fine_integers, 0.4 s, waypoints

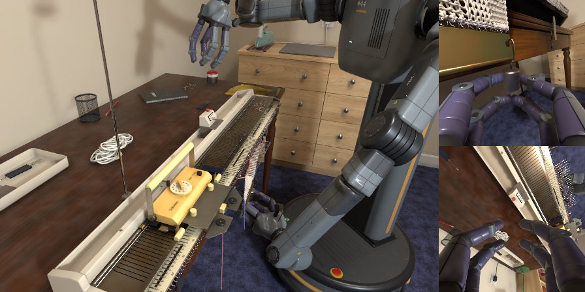R 586 -210 1039, 32 6 -94, -21 98 -1, 30, tips 22 -25 176, 22 24 176, -22 24 176, -22 -24 176. L 488 -34 577, 4 -99 9, -97 -6 -23, 24, tips 22 21 175, 22 -23 175, -22 -6 170, -22 6 170. Camera 952 724 1278, -36 -80 -48, -91 41 1
58626,-20958,103899,-2938,27913,396,2956,2221,-2457,17572,2211,2419,17586,-2211,2444,17622,-2211,-2422,17623,48816,-3413,57691,10657,-12882,14614,2448,2197,2071,17453,2211,-2297,17469,-2211,-644,16962,-2211,643,16975

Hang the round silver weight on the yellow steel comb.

58596,-20957,103917,-2939,27911,397,2976,2222,-2402,17595,2211,2432,17583,-2211,2452,17616,-2211,-2431,17619,48874,-3528,57437,10846,-12847,14419,983,2212,-914,16038,2211,1952,15245,-2211,1792,15571,-2211,-1819,15524
